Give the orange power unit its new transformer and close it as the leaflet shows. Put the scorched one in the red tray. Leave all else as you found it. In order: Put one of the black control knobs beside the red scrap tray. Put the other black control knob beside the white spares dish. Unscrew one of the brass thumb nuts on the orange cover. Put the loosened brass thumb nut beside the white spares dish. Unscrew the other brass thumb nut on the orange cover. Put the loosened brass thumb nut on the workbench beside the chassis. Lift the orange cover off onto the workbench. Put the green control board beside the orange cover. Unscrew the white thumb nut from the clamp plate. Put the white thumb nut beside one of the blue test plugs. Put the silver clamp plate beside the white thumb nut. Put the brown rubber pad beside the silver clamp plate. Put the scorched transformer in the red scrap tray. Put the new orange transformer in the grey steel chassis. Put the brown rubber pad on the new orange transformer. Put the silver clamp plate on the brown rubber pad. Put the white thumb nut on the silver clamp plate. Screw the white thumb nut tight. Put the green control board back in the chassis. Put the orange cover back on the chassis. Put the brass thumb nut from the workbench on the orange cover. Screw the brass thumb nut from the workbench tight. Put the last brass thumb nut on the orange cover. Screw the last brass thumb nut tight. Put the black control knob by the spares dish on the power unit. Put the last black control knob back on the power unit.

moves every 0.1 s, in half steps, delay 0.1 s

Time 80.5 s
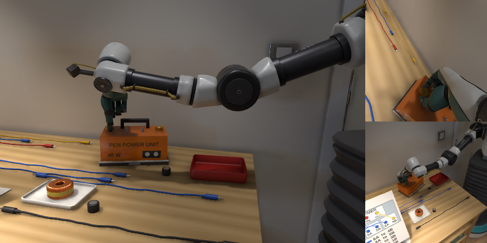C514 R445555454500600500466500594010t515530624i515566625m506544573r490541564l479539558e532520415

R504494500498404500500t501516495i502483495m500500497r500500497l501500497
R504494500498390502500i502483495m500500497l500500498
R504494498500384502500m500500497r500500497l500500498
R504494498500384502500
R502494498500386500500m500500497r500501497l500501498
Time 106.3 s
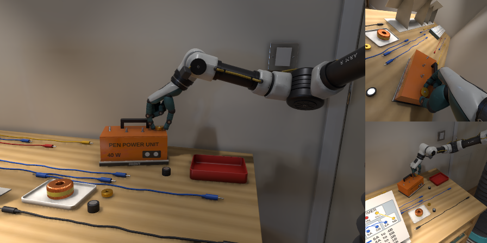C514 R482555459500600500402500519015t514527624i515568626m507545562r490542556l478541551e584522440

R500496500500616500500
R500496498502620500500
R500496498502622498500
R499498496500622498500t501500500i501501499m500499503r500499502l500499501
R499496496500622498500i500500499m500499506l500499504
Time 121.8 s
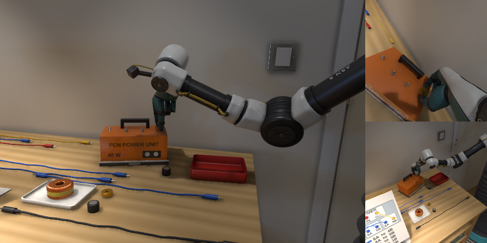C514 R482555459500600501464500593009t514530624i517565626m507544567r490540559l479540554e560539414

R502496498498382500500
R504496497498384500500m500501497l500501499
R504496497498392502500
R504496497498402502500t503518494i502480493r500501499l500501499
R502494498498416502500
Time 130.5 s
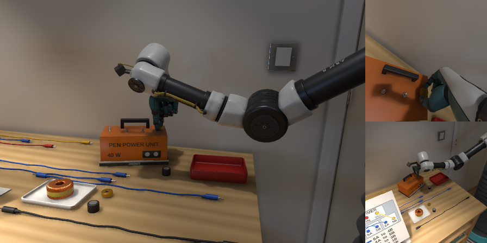C514 R482555459500600500511500599009t516530624i515565625m506543570r490540562l479539556e547534406

R502496498500388502500
R502496498500388500500m500500497r500501497l500500498
R502496498500390500500
R502496498500390500500m500500497l500500498
R504496497498390502500m500500497r499501498l500501498
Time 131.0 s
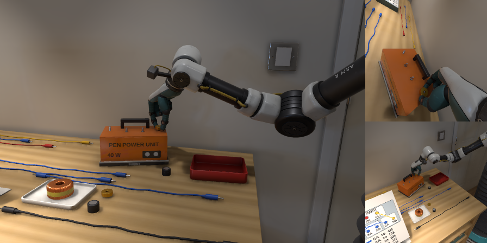C514 R482555460501600501427500568010t516529624i515564625m506544566r491541558l479540553e572536425

R504496497496398501500
R504496499496406501500m500501499r499501499
R502496500498432502500
R502496500498464502500
Rr500502499l500501500
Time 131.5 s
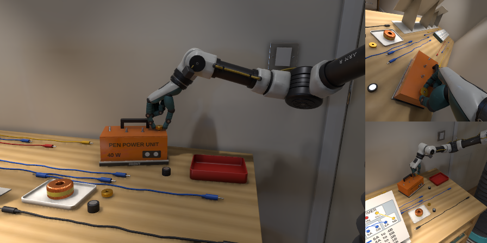C514 R482555459500600501400500501010t515530624i515565625m507544563r490542556l479541551e583521440

hold
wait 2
Ri503482494
R502496498500504500500t500508498i501491498
R502496498500510500500t500499500i500501500
R504496497500538500500t500498500i500502500
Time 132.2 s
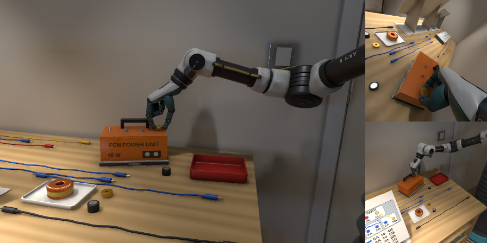C514 R482555460500600500400500500010t515530624i515565625m506544563r490543556l478542551e583521441

R504498497500568500500t500498500i500503500
R503498495500592500500i500501500
R501496496502604500500t500499500
R500494498502610500500
R499496496502612500500
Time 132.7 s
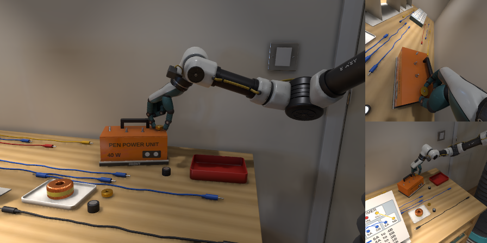C514 R482555459500600499415500553015t515527624i515569626m506545563r490543556l478542551e580530434

R499496496500612498500t500499500m500500502r500499501l500499501
R499496496500612498500m500499506r500499502l500500503
R499496496502612498500t500499500m500498507r500498506l500499504
R501496496502612498500m500499506r500499504l501497504
R502496498502604498500m500500505r500499506l501498505
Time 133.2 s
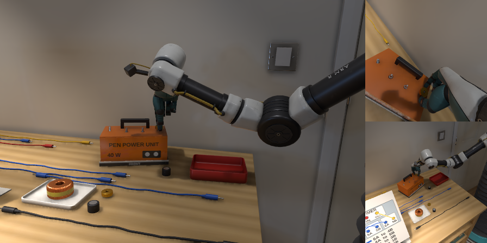C514 R482555460499600499493501600014t515526624i515568626m507543569r490542559l478541554e555538411

R502494498502594498500m500501503r500499505
R502494498500576498500r500499503
R502494498500544498500m500501501r500500502l500500501
Rr500500501
hold
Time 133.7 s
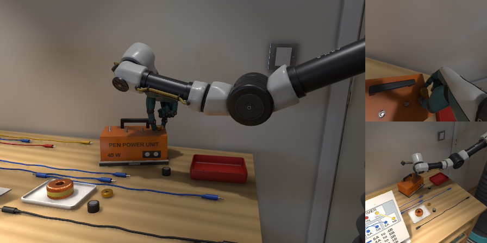C514 R481555460500600500559500581015t515526624i515568626m507544573r490540565l478539559e537523402

Rl501500501
Rt500503501i500496500
Rt500509501i500494500
R501496496500496500500t500505500i500494500
R503496495500494500500i500496499
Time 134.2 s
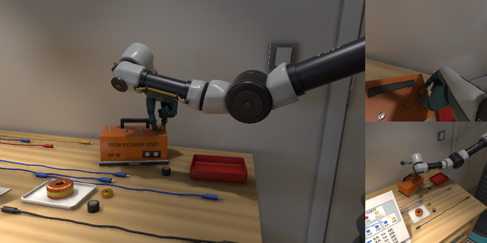C514 R481555460500600500559500581011t515529625i515566626m507544574r490540566l479539560e537522402

R504498497500492500500t501509497i502489497m500500499r500500499l500500498
R504496497500470502500t502515495i503482494m500500497r500500497
R504496497500440502500t501519494i503480493l501500497
R504496497500412500500t501519494i503479493m500500497r500500497
R504496497500398500500m500500497r500500497l501501497
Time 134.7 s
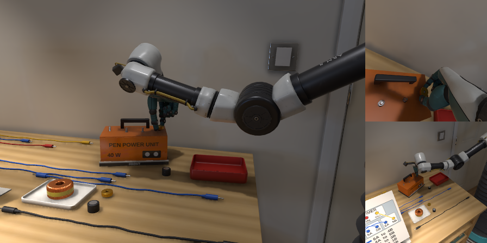C514 R482555459500600500534500594009t515530625i515565626m507544571r490540563l479539557e542529403

R504496497500390500500m500500497r500500497
R504494497500386502500m500500497r500500497l500500498
R504494497500386502500m500500497r500501497l500500498
R504494497500386500500
R504494497500386500500m500500497r500501498l500501498
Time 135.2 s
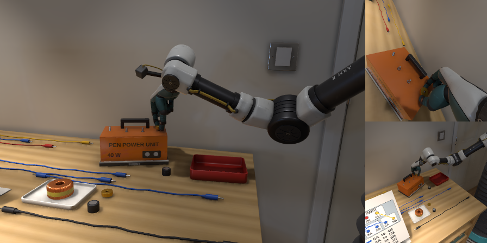C514 R482555459500600500446500584009t515530625i515565626m507544566r490541559l479540553e566539419

R502494498498388500500
R504494499498414502500
R504494499498456502500m500501498r499501499l500501499
hold
hold
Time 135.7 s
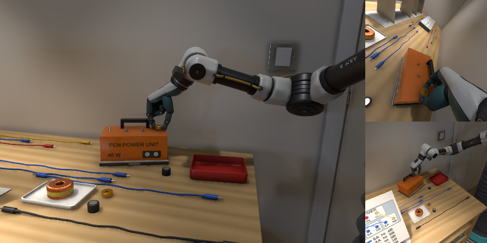C514 R482555459500600501405500531010t515530624i515565626m507545563r490542557l478541552e583526438

Rr500501499
R502494500t502518495i503481494
R502486500t502516495i503482494
R502478500t502515496i502483495
R502472500t502514496i502484495
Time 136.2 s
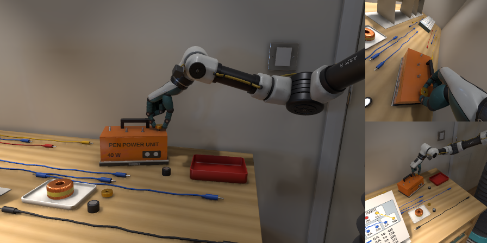C514 R482554459500600500405500531010t514530625i516565626m507545562r490543556l478542551e583525438

R502474498i502485496
R502480498t501513496
Ri502486496
hold
hold
